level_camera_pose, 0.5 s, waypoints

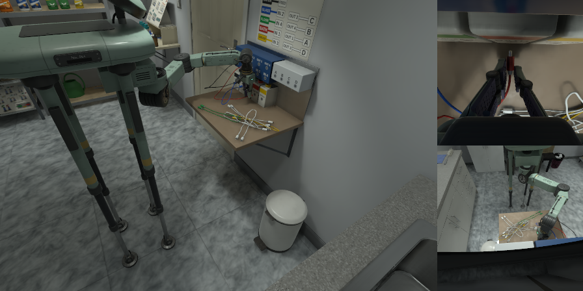R 204 631 1295, 17 98 12, 54 1 -84, 13. Base. Camera 1495, 2 63 78, 100 -2 0
R551658574517598512554501416013 B500500500

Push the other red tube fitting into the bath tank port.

R554657575518598512553501415000
